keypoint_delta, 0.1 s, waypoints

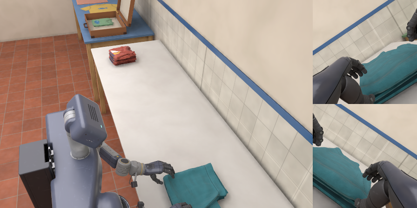R 133 1143 660, 47 81 35, 73 -58 36, 55, tips 14 12 125, 21 82 125, 4 82 126, -13 83 122, -28 85 109. L 69 1144 846, 59 81 1, -80 58 -16, 55, tips 15 -12 124, 21 -82 125, 4 -82 125, -13 -83 121, -28 -84 109. Base. Camera 1226, 1 62 79, 100 -1 0

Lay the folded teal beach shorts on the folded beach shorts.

R494499495500502500506494503t500497500i500503500m500503500r500503500l500502499 L492499500498503501505495503t500503500i500497500m500497500r500497500l500498500 B500500500
